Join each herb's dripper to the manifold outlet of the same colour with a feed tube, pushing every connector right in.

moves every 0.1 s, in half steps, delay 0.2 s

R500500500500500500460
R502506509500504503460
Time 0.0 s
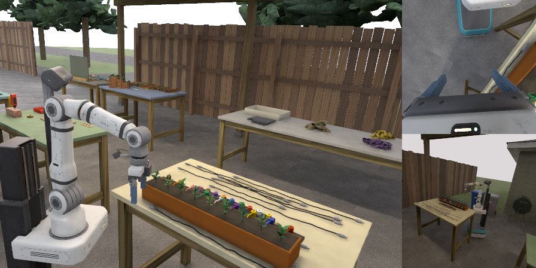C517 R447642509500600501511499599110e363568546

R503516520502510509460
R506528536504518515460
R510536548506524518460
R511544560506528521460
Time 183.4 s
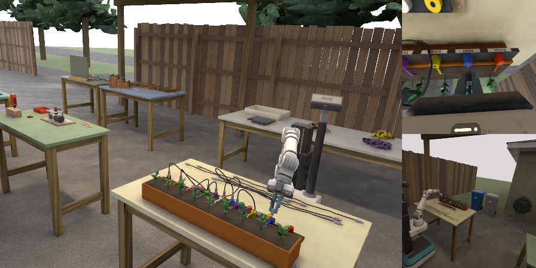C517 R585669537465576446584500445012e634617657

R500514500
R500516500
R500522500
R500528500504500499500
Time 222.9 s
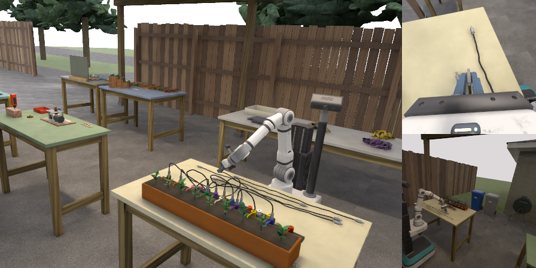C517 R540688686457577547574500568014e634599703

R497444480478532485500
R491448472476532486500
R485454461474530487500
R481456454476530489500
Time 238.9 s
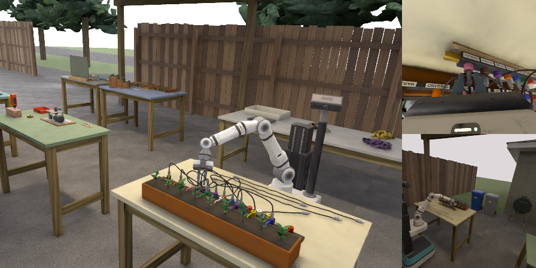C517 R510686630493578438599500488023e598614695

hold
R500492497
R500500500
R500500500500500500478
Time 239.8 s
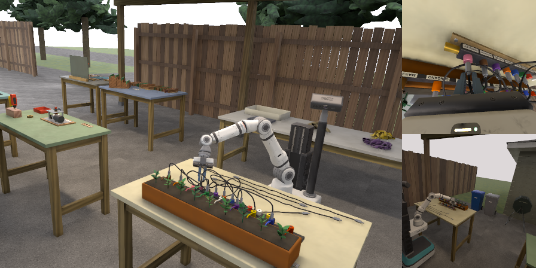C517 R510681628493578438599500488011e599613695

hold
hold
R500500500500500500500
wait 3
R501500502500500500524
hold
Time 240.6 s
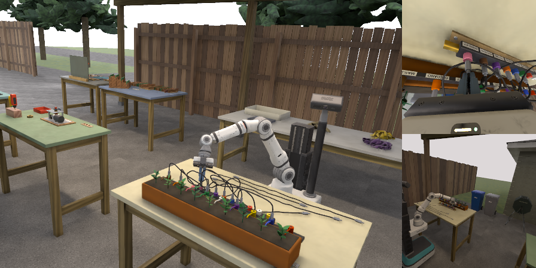C517 R509681627492578438599500488005e599613695

hold
hold
hold
hold
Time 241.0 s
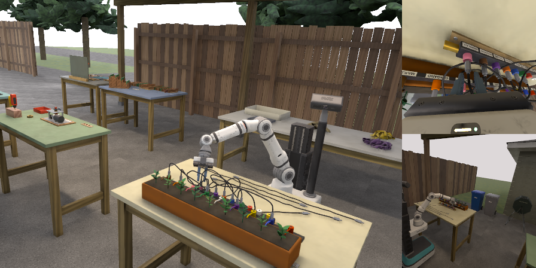C517 R510681628492578438599500488028e599613695

R500504503
R500516513502500499500
R502528519
R502532516
R501528507
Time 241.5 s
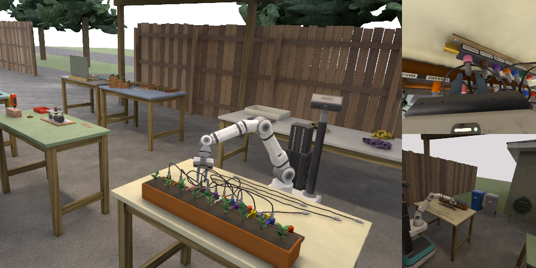C517 R510683629493578438599500488029e599613695

R499522496
R497514487
R498506481
R498502478
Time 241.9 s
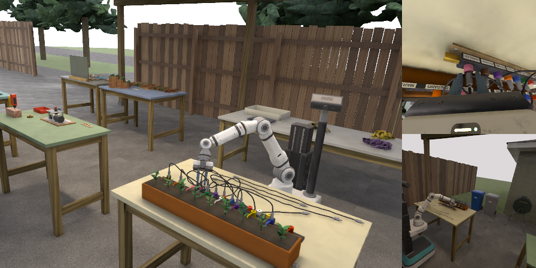C517 R510688630493578438599500488029e598614695

R497502477
R498502481
hold
R500500497
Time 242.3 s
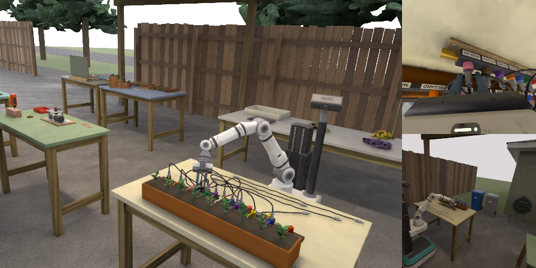C517 R509689626493578438599500488029e597615694

hold
hold
R500494500
R500490500500500500471
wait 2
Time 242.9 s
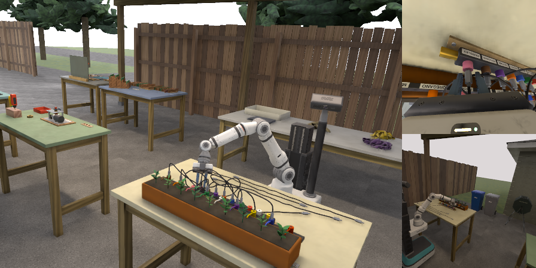C517 R509688625493578438599500488029e597615693

hold
hold
hold
hold
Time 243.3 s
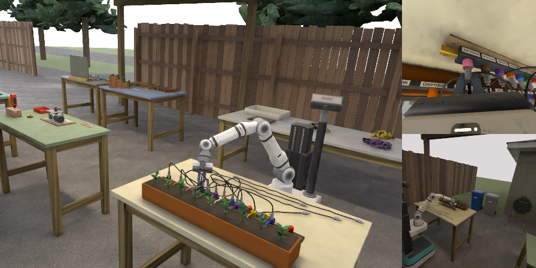C517 R509687625493578438599500488014e597615693

hold
R500508500
R499516498503500500500
R499522498
R500526497504500499500
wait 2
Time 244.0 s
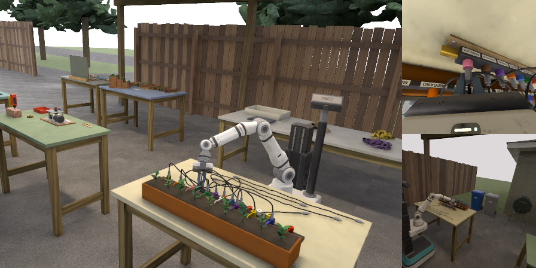C517 R509688625492579439599501488014e597615693

hold
R500506500499500498500
R500500500496500498510
R500498500496500498507
hold
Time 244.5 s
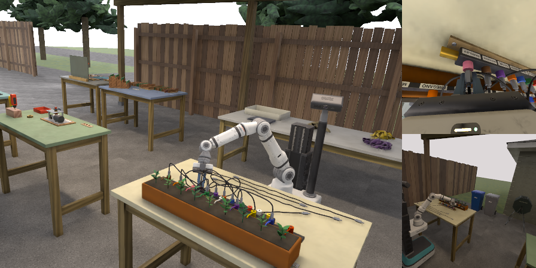C517 R509689625492579440599501488014e597616693

hold
R500498500503500500500
R501490504514500499500
R502482506528500496500
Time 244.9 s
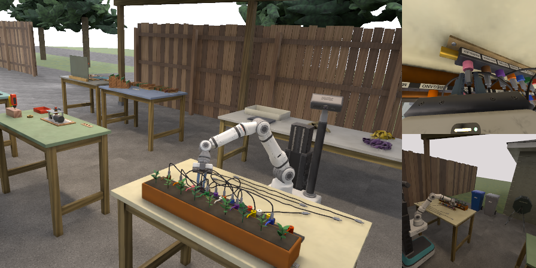C517 R509689625493578438599500488021e597616693

R501478507535500496500
R502480509538500496500
R500482510538500496500
R503484510538500496500
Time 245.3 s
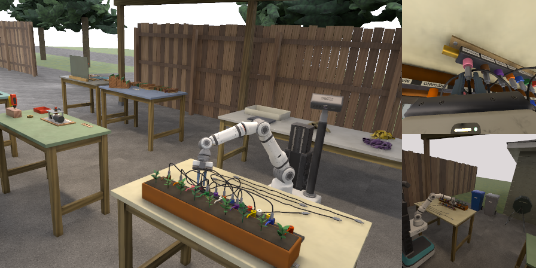C517 R509686626495587451599499488021e597616691

R500488510538500496500
R501490512538502496500
R500492510538502496500
R500496510535500496500
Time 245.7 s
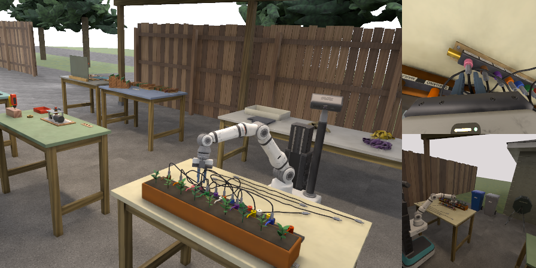C517 R510683628497597475599500488021e594620685

R502496506523500497500
hold
hold
hold
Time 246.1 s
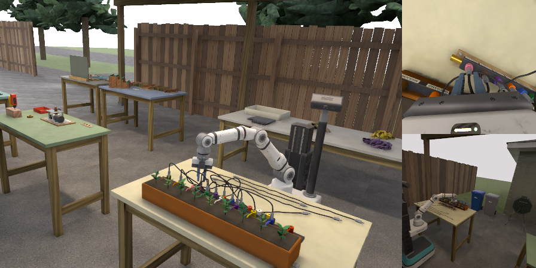C517 R510682630500600497599500488021e590626678

hold
R500500500
R498500501500500500479
R500502503
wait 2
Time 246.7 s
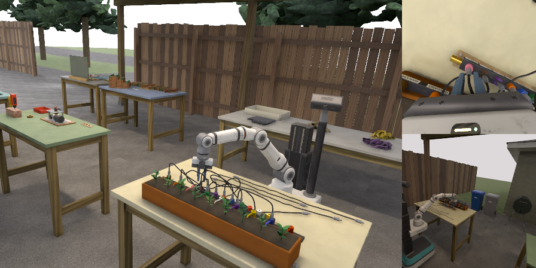C517 R510681630500600498599500488021e590626678

R501500502
hold
hold
hold
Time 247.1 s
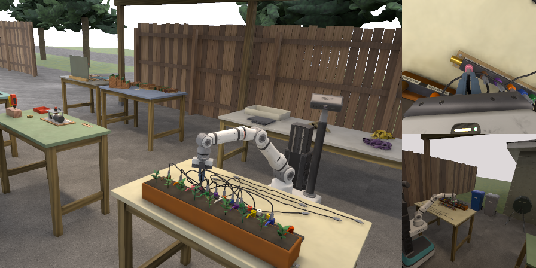C517 R510682630500600498599500488007e590626678

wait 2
R500504500
R500510500
R500518500
R499528498
R499536498
R500540500
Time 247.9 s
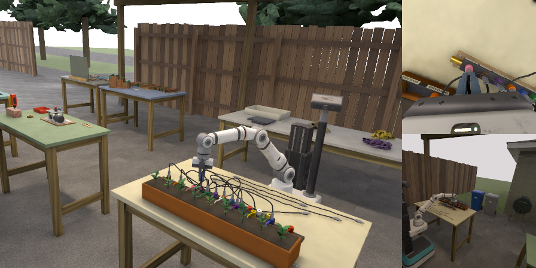C517 R510682631499600498599500488007e591625678

R500536500
hold
hold
R500520503
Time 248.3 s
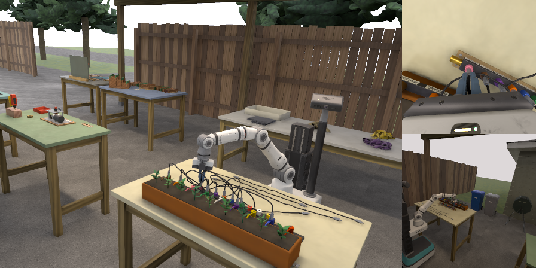C517 R510683630498600497599502488007e591625679

R500506503
R500500503
R500496503
R500494503
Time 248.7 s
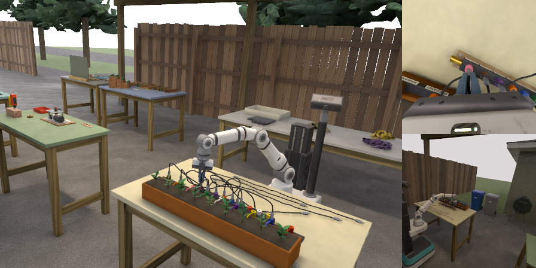C517 R510683630499600497599500488007e591625678

hold
hold
R501492502
R501488502
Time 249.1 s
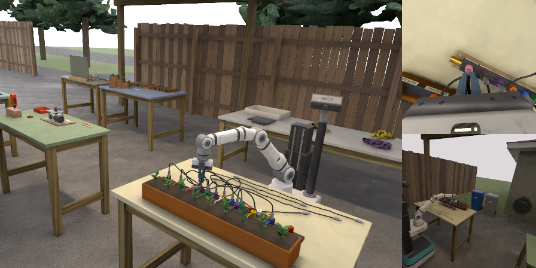C517 R510683630500600498599499488007e590626678

hold
hold
hold
R501498502
hold
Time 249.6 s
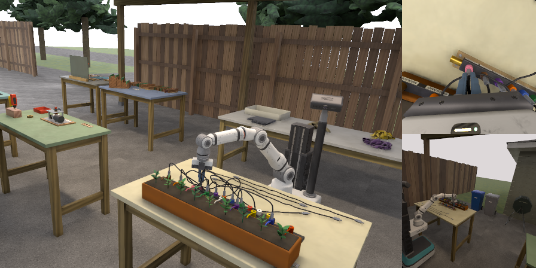C517 R510683630500600498599500488007e590626678

hold
hold
R501500502500500500518
hold
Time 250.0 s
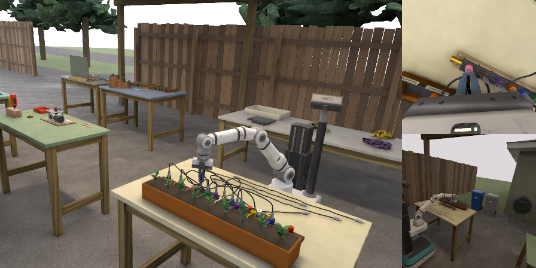C517 R510683630500600498599500488007e591625678

hold
R500500500
hold
hold
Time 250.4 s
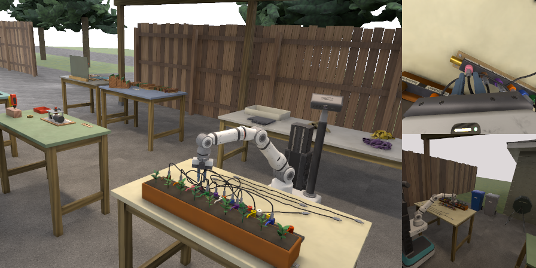C517 R510683630500600498599500488024e591625678

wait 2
R502476509500504500500
R503450520500510500500
R503422533500516500500
R505412539502522499500
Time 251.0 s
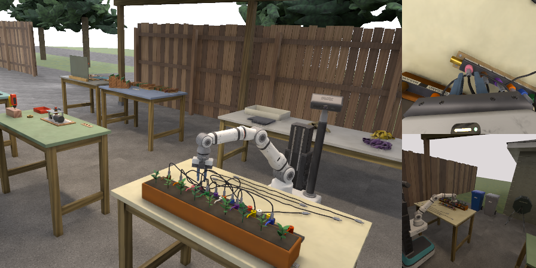C517 R510680631500600498599500486025e591625679

R509402544502526499500
R518398542500528500500
R543408525500532500500
R572428501502536499500
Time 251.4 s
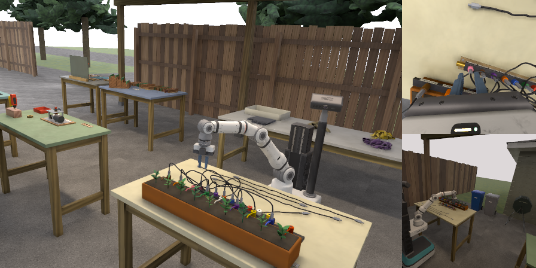C517 R511665638500600498596500473025e592623682

R597458474502536499500
R606484460502532499500
R607500451500528500500
R607506449500526500500
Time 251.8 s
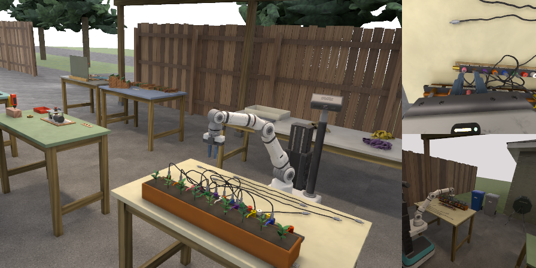C517 R526650638500600499586500449025e601615685

R607506449500526500500
R607506449500528497500
R607506449503528495500
R607506449505528491500
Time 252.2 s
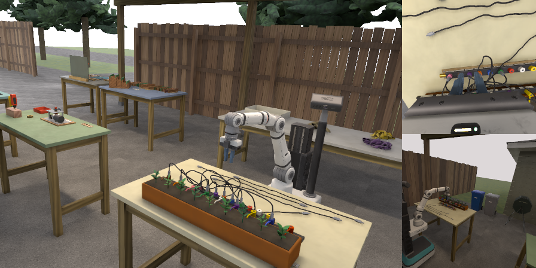C517 R545650629499600500576500436025e617607687

R610508449509528488500
R611508450512528483500
R610508452514528479500
R607510454515528473500
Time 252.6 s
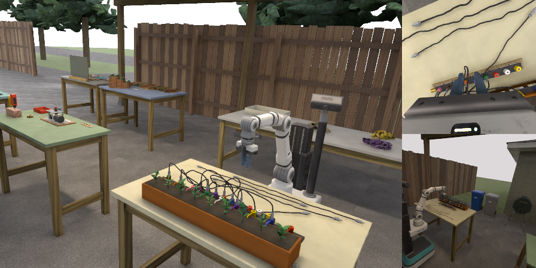C517 R569652618505600505560500420025e626604686

R602514455513526472500
R601518456512526470500
R599526455512526470500
R598534456511528469500
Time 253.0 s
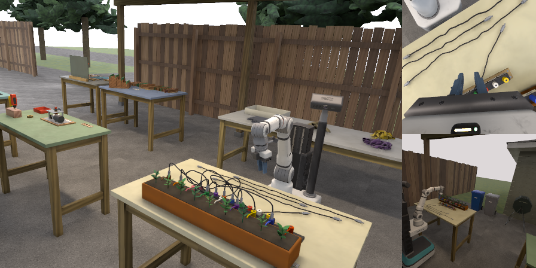C517 R590654609523596512545500410025e628606680

R596540457511528469500
R590546459508528468500
R584552462505526468500
R578558466505526468500
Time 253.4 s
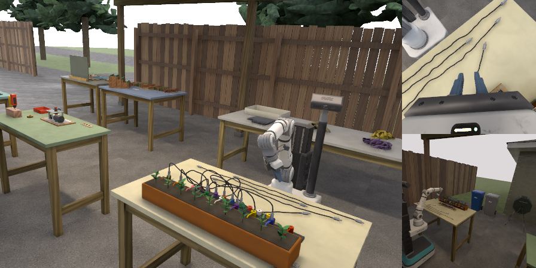C517 R610661600545588513527501404025e629608675

R563568476504526469500
R548578483502526470500
R534576491499524473500
R526568495500520477500
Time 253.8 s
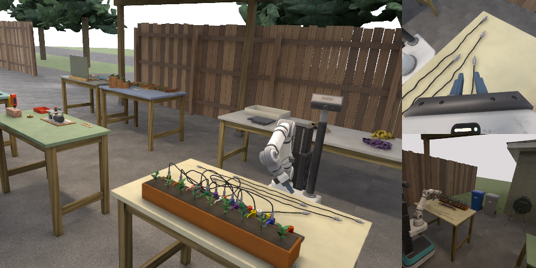C517 R625674594564576506509501400025e629609672

R520554497499516483500
R515544496499512486500
R509524498
R503510500
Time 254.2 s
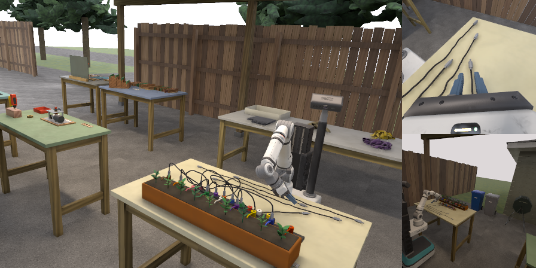C517 R630686593575566497496500400025e627610670

hold
hold
hold
R519508498
R539518495500500497500
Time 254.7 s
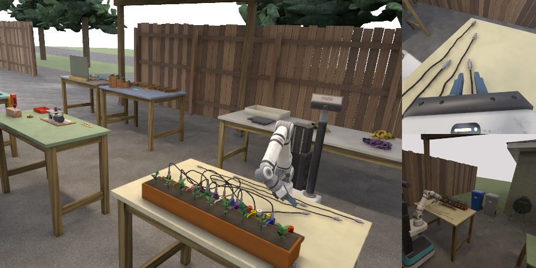C517 R631689593577564496494500400025e627611669

R559530494500498497500
R563534493499498496500
R559534494
R548534496500498497500
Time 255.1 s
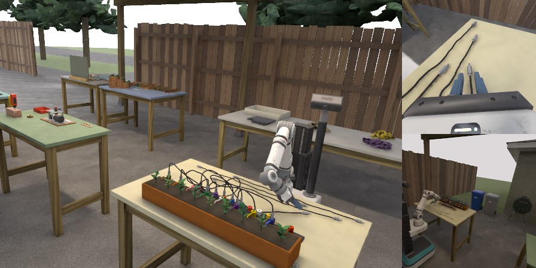C517 R639693592577563496495500400025e629611668

R526530497
R512528499
R500516500
hold
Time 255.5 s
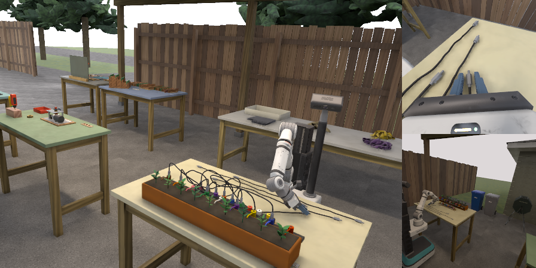C517 R647699591578562497496501400025e631612665

hold
R500502500498500501475
R500500500
hold
R499500498
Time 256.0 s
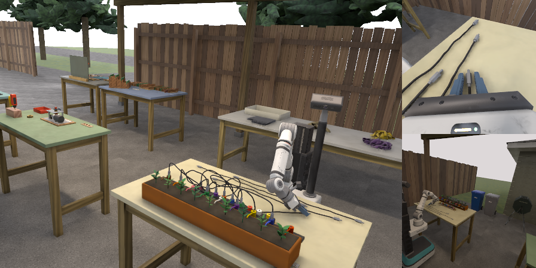C517 R647700591579562497496500400025e631612665

hold
hold
hold
hold
R498478501501498504500
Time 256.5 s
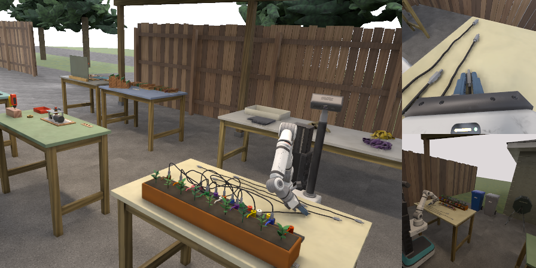C517 R647700591578562497496500400014e631612665

R498456501501494512500
R497428502501490517500
R494414502499488521500
R477406506500486526500
R455408510498486530500
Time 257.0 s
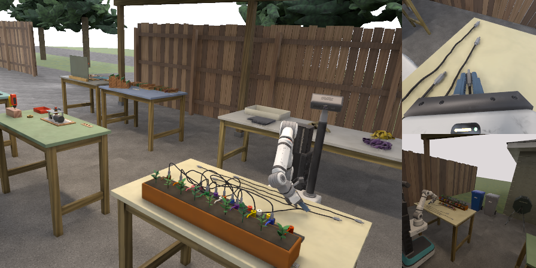C517 R647693592574567500500500400014e633610668

R427422514498484530500
R407436517498484530500
R394450517498484530500
R388456520497486528500
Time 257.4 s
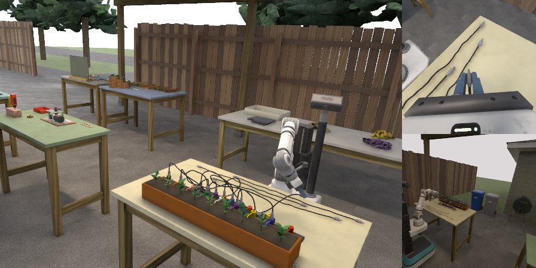C517 R638675593560580505510499400014e636606674

R386462521495486527500
R385464519494486528500
R387464518494484528500
R386464516494484528500
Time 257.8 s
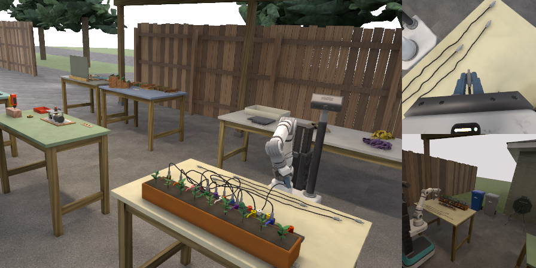C517 R620667596545589509519500402014e632607675

R384466518493486526500
R384468518491486527500
R384468518491486527500
R384468515491484527500
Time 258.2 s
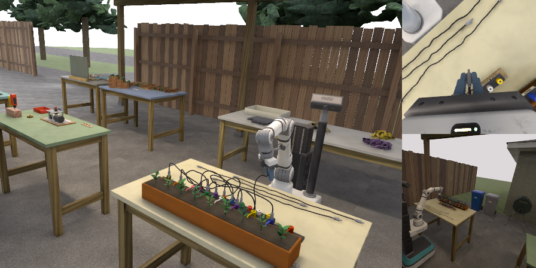C517 R594659600525596508530500405014e627608675

R384470515490484526500
R383470516490486526500
R383470516488486527500
R382474514487486526500
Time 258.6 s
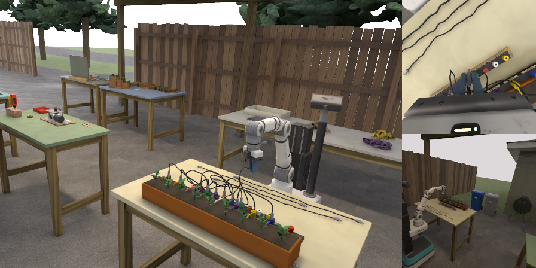C517 R570652603507600503540500408014e622610675

R383478516487486526500
R383480516487486526500
R382484514486486524500
R380488513486484524500
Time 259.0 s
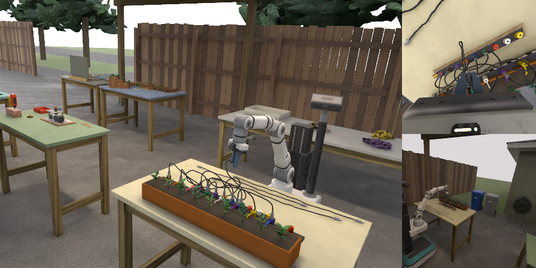C517 R547647607490599494549500413014e615612676

R380500513484484525500
R385510509483484526500
R391526504480484526500
R401544497479484525500
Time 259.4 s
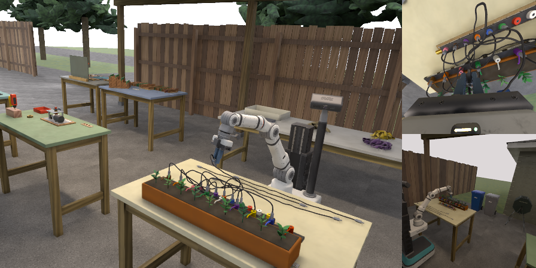C517 R523645609475595482558500419014e606616676

R430568486480484523500
R460582481482486519500
R483580478485488517500
R488568481487492513500
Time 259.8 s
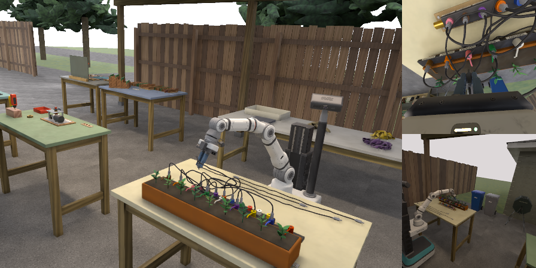C517 R503653609463587467567500426014e601617680

R490552485490494510500
R494540489492494506500
R498522494495496504500
R499508498
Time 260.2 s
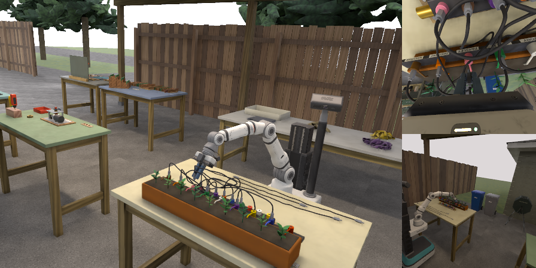C517 R500667606457579457572500430014e603615682

hold
hold
hold
hold
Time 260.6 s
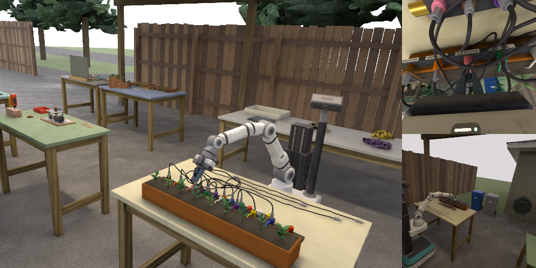C517 R499670605457578454573500431014e602615682

hold
hold
hold
hold
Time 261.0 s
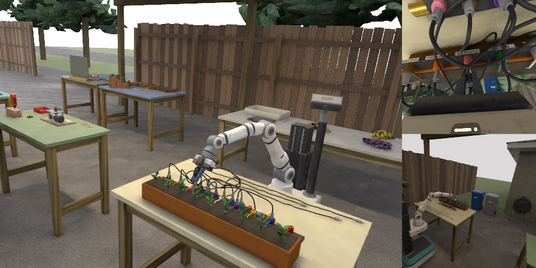C517 R499670605457578454573500431014e602615682

hold
hold
hold
hold
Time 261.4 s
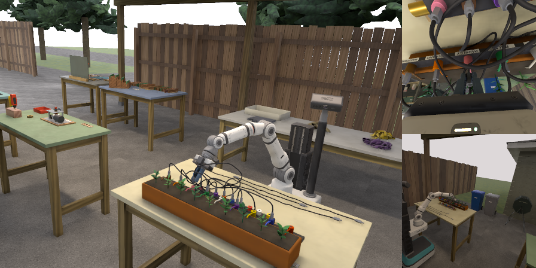C517 R499670605457578454573500431014e602615682

hold
hold
hold
hold
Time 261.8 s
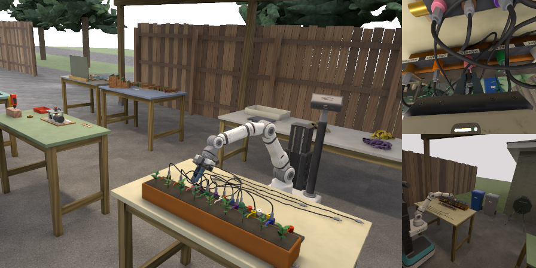C517 R499670605457578454573500431014e602615682

hold
R505498496
R509498493
R509504493
